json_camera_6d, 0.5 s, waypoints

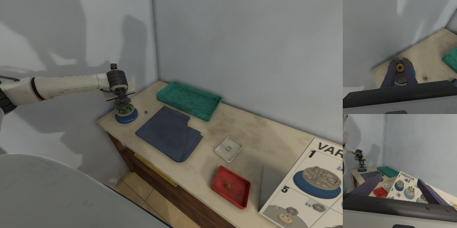R 401 216 36, -11 -59 80, 99 -9 7, 128. L -278 -83 662, -34 14 93, 86 -36 37, 27. Base. Head 26 44. Camera 530, 0 -72 -69
{"right": {"position": [0.401, 0.216, 0.036], "rotation": [-0.032, -0.803, -0.595, 0.994, -0.090, 0.068], "gripper": 0.128}, "left": {"position": [-0.278, -0.083, 0.662], "rotation": [-0.382, -0.924, -0.004, 0.859, -0.357, 0.366], "gripper": 0.027}, "base": [0.000, 0.000, 0.000], "head": [0.452, 0.767]}

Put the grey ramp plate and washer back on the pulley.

{"right": {"position": [0.401, 0.216, 0.036], "rotation": [-0.032, -0.803, -0.595, 0.994, -0.090, 0.068], "gripper": 0.128}, "left": {"position": [-0.277, -0.077, 0.667], "rotation": [-0.383, -0.924, -0.005, 0.859, -0.358, 0.367], "gripper": 0.017}, "base": [0.000, 0.000, 0.000], "head": [0.452, 0.767]}
